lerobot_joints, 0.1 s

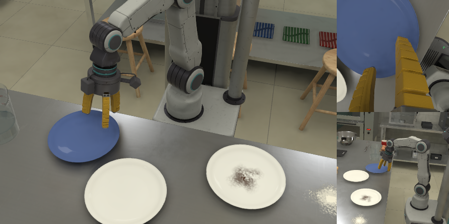R joints 27 3 103 62 30, 385 -166 40, 18 -9 -98, -83 -55 -10, 71. Torso joints 265. Camera 1035 219 755, -69 -20 -69, -28 96 0
{"j1.pos": 27.1, "j2.pos": 3.0, "j3.pos": 103.0, "j4.pos": 62.2, "j5.pos": 29.9, "grip.pos": 71, "t1.pos": 265.5}

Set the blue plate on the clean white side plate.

{"j1.pos": 27.1, "j2.pos": 3.8, "j3.pos": 102.2, "j4.pos": 63.1, "j5.pos": 29.9, "grip.pos": 70, "t1.pos": 265.5}
